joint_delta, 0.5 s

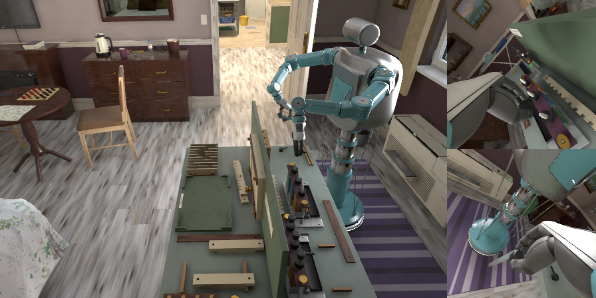R joints 73 46 -96 90 111 -72 -100, 369 -210 97, 3 -4 -100, -71 70 -5, 22, tips 15 27 124, 21 63 125, 4 64 126. L joints 80 42 -76 70 43 -103 100, 568 422 247, -4 1 -100, -19 -98 0, 21, tips 16 -29 125, 21 -65 125, 4 -66 125. Torso joints 417. Base. Camera 1141 1562 1050, -16 -83 -54, -98 20 -2

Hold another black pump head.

R500500500500500500500485t500505499i500498499m500497499 L479495500492495521506485t499493498i500504499m500502499 B500500500
